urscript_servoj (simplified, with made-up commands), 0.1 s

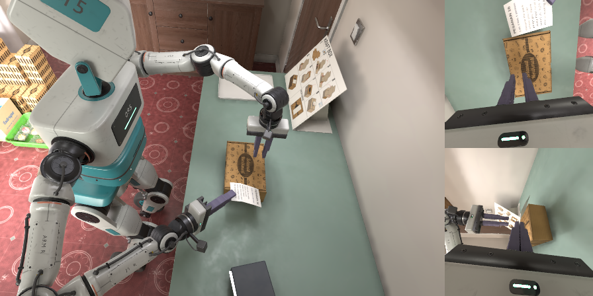R joints 56 74 -78 123 39 0 -57, 505 -132 143, 63 75 -20, -13 -15 -98, 0. L joints 105 1 -102 43 -71 94 -45, 587 46 162, -1 0 -100, -100 -8 1, 20. Torso joints 334. Base. Camera 497 -558 927, -5 62 -78, 99 15 5
right: servoj([0.9826, 1.2981, -1.3568, 2.1447, 0.6772, 0.0067, -1.0024])
right: rq_move(255)
left: servoj([1.8394, 0.0172, -1.7809, 0.7495, -1.2344, 1.6375, -0.7804])
left: rq_move(214)
set_torso([0.334])
set_base([0.000, 0.000, 0.0000])

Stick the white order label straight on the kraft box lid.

right: servoj([0.7006, 1.1891, -1.0397, 2.1957, 0.6034, -0.1661, -1.0012])
set_base([0.000, 0.000, 0.0003])
